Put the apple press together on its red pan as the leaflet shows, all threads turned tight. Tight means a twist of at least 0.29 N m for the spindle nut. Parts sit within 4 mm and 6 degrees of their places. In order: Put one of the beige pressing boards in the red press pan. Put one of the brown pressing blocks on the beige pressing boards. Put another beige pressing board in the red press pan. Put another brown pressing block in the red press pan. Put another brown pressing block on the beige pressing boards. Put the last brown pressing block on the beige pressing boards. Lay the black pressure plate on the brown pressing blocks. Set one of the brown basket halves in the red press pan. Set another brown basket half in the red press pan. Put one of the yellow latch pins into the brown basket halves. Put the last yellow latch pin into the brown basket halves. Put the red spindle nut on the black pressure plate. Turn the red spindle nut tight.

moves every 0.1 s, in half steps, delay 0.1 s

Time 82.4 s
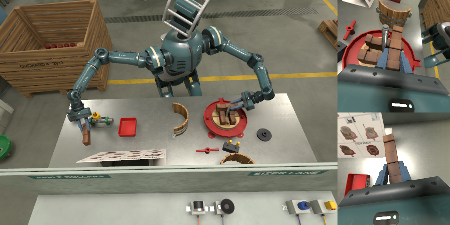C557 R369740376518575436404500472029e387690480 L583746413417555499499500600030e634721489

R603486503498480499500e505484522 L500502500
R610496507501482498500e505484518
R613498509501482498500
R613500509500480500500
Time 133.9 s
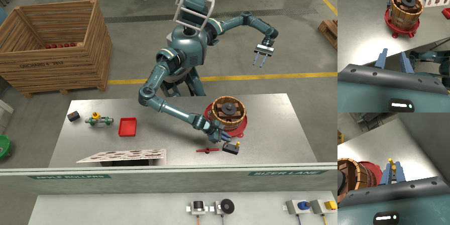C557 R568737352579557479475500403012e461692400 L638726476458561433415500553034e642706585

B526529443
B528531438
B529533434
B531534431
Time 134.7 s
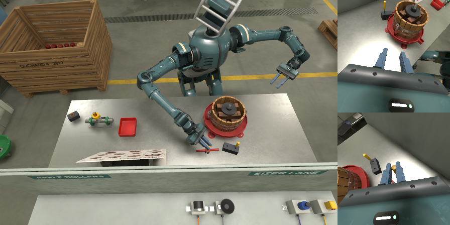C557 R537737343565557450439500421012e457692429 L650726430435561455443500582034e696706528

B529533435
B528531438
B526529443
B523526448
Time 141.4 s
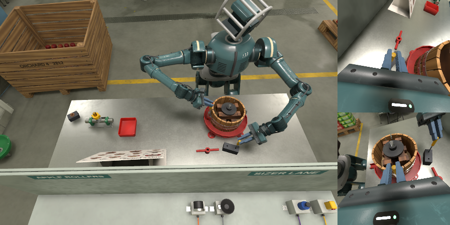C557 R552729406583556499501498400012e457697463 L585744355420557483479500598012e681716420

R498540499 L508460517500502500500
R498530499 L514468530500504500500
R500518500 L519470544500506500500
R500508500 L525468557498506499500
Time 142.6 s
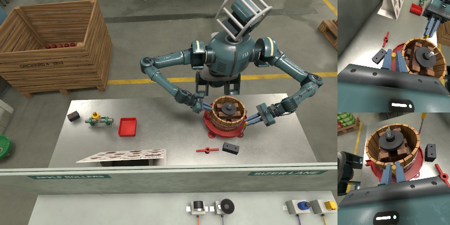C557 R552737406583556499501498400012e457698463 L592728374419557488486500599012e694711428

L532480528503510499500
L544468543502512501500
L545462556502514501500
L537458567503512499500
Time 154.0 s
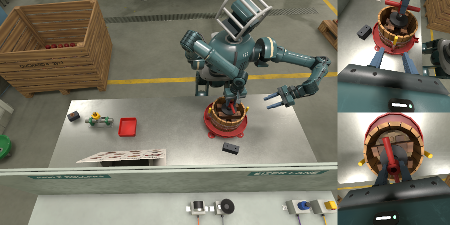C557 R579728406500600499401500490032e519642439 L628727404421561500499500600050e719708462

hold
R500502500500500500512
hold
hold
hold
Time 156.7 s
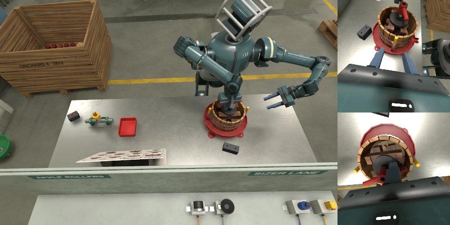C557 R568728403501600499401501490000e507646439 L628727404421561500499500600050e719708462

R528500573
R553502558
R570502531
R579502504
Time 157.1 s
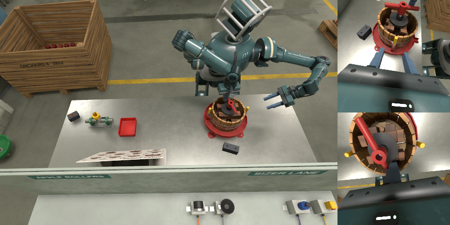C557 R576728417500600499401500490000e514642441 L628727404421561500499500600050e719708462

R575502473
R560502448
R533500431
R505500422e516524475
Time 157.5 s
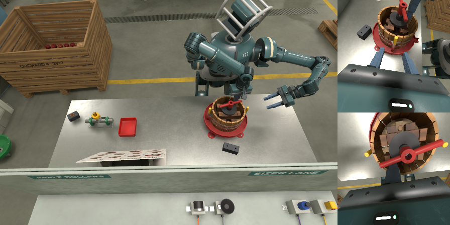C557 R590729410500600500401500490000e526646434 L628727404421561500499500600050e719708462

R474500426
R449502438
R430502464
R422502492
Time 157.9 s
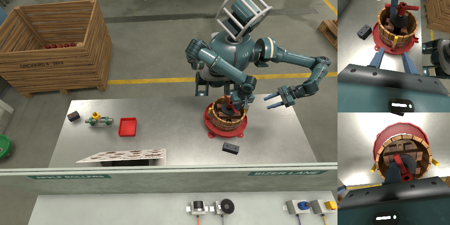C557 R583729395500600500401500490000e520650431 L628727404421561500499500600050e719708462

R426500526
R438500551
R464500570
R490502577e483474537
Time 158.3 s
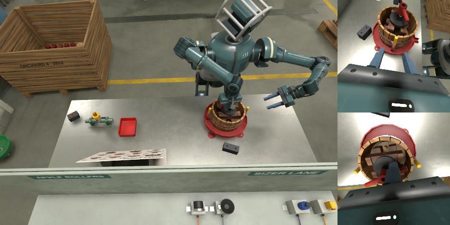C557 R569729402501600500401500490000e507647439 L628727404421561500499500600050e719708462

R523502575
R548500562
R569502538
R577502510
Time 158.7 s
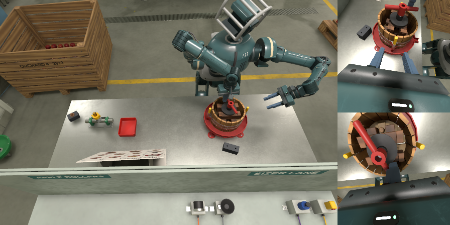C557 R575729416500600499401500490000e514642441 L628727404421561500499500600050e719708462

R576502478
R565500452
R539500432
R513502422
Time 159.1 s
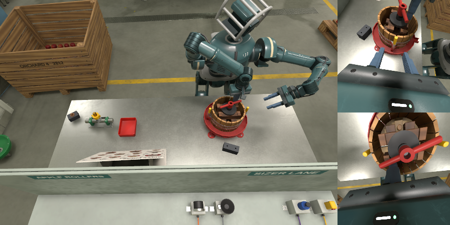C557 R590730410500600500401500490000e526646434 L628727404421561500499500600050e719708462

R480502425
R453502436
R431500460e453504503
R422500487
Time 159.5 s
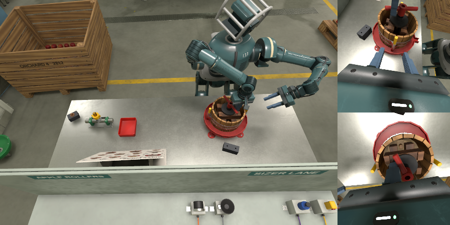C557 R584730396500600500401500490000e521650431 L628727404421561499499500600050e719708462

R424500517
R434502546
R459500566
R486500577
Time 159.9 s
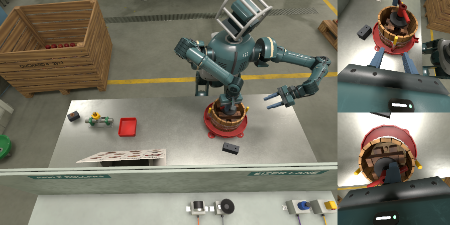C557 R569730401500600500401500490000e508647438 L628727404421561500499500600050e719708462

R517500576
R543502566
R565502543e559482501
R577502517
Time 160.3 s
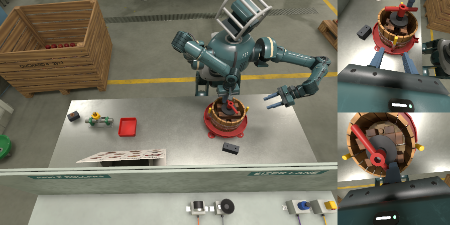C557 R574730416500600500401500490000e514643441 L628727404421561500499500600050e719708462

R579500485
R566502457
R543502435
R517502423
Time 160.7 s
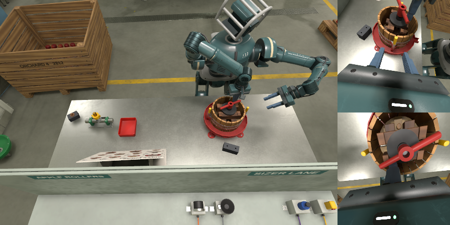C557 R589731411500600500401500490000e526646435 L628727404421561500499500600050e719708462

R486500422
R458502432
R436500456
R423500483
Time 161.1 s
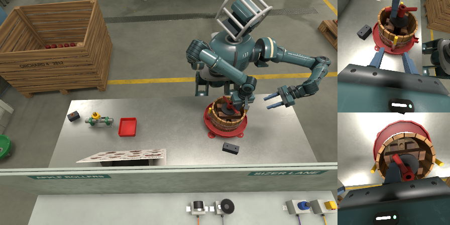C557 R585731396500600500401500490000e522650430 L628727404421561499499500600050e719708462

R423500512e436488528
R433502540
R454502563
R480500575
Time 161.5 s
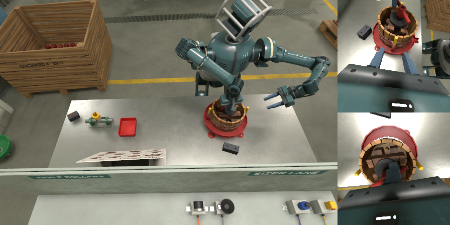C557 R570731400500600500401500490000e509647437 L628727404421561500499500600050e719708462

R512500577
R538502570
R555502548
R563500524
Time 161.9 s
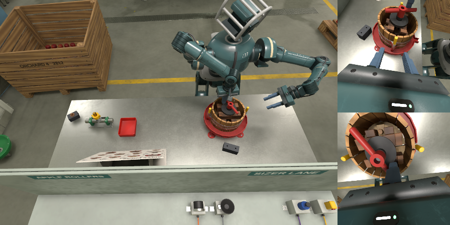C557 R573731416500600499401500490000e512643441 L628727404421561500499500600050e719708462

R558500507
R547500495
R535502487
R526502486e526502493
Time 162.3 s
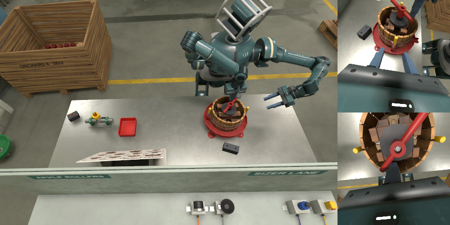C557 R585731417500600500401500490000e522643438 L628727404421561500499500600050e719708462

R517500489
R510500492
R503500495
hold
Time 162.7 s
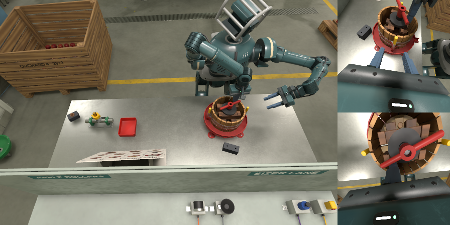C557 R588732414500600500401500490000e524644437 L628727404421561500499500600050e719708462

hold
R503500495
R507500493
R508500491
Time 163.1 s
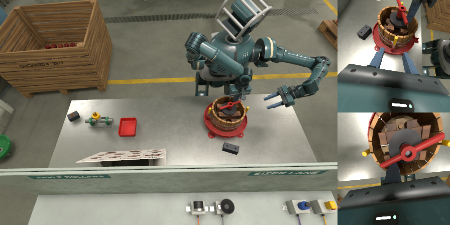C557 R588732414500600500401500490000e525644437 L628727404421561500499500600050e719708462

R509500489
R508500488
R506500487
R506500487
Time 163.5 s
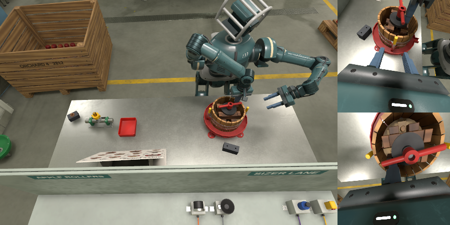C557 R590732412500600500401500489000e526645435 L628727404421561500499500600050e719708462

R506500487
hold
R501500491
hold
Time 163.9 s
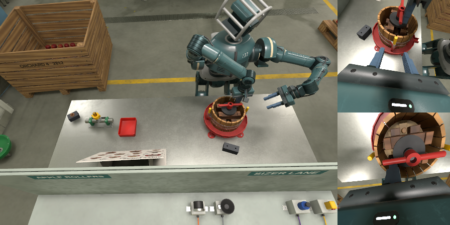C557 R590732411500600501401500489000e527645435 L628727405421561499499500600050e719708462

hold
hold
R496492502
R492480512
R492468512
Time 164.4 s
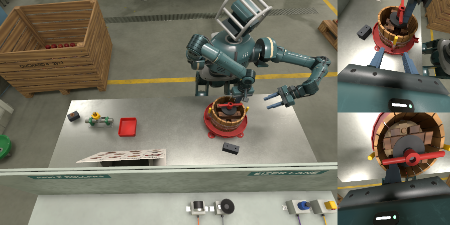C557 R590730412500600500401500490000e526644436 L628727404421561500499500600050e719708462

R496458507
R500454500
R502460501
R500476500
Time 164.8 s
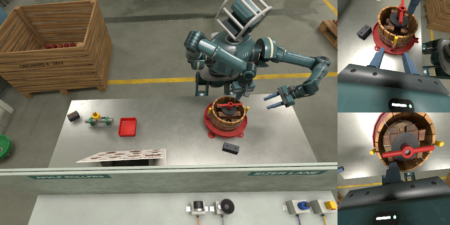C557 R589721412500600500401500490000e523642439 L628727404421561500499500600050e719708462

R500492500
hold
hold
hold
Re487518480
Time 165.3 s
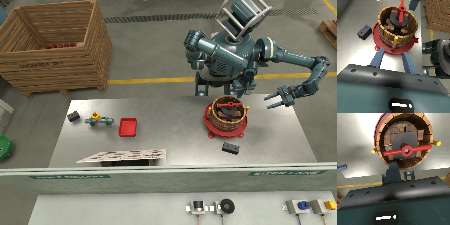C557 R589719412500600500401500490000e523642439 L628727404421561500499500600050e719708462

Re473540456
Re469552449
Re473558449
Re480562451
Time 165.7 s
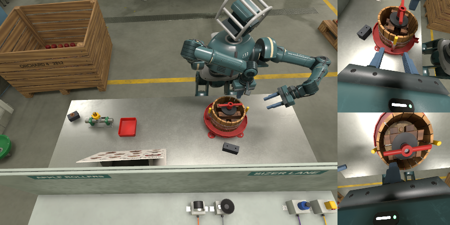C557 R589720412500600500401500490000e517652429 L628727404421561500499500600050e719708462

Re485564454
R500500500e488568456
Re494572458
Re499572461
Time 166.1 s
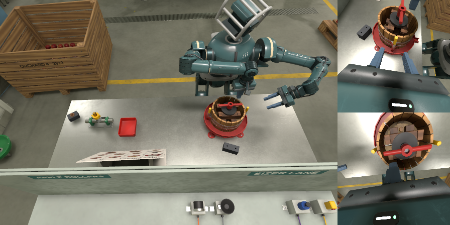C557 R589719412500600500401500490000e515667420 L628727404421561500499500600050e719708462

Re504574464
Re511572469
hold
Re504518493
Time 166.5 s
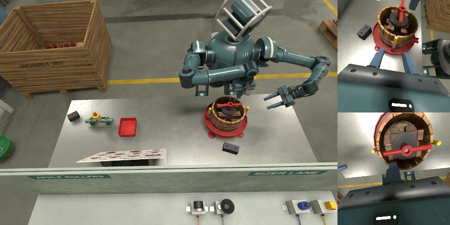C557 R589720412500600500400500490000e516680414 L628727404421561500499500600050e719708462

hold
hold
hold
R477500495493498500540e473484511
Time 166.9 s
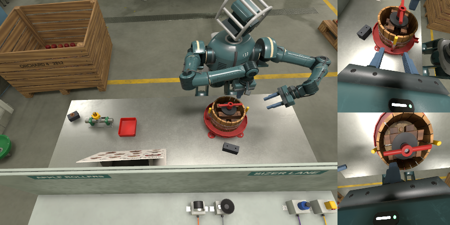C557 R589720412500600500400500490000e516681413 L628727404421561500499500600050e719708462

R453500488487498498540e444474523
R429498485479498496540e420482531
R413498479473498497538
R405498477471496498500
